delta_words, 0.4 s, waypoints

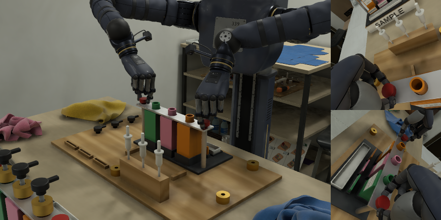R -64 414 1212, -1 100 0, 67 1 -74, 10, tips 12 28 124, 16 62 125, 6 43 67, -10 40 59, -21 39 54. L 107 416 1028, 1 100 0, 47 0 88, 9, tips 14 -31 124, 16 -65 125, 6 -44 66, -10 -40 59, -21 -40 53. Base. Camera 1371, 0 35 94, 100 0 0

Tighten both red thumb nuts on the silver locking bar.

R left 1 up 1 away 1 cw 31 close 10t509537484i507464480m500501496r499502497l500501498 L right 0 tipaway 1 cw 27 close 9t505464482i506535482m500499498r500499499l500499498 B500500499
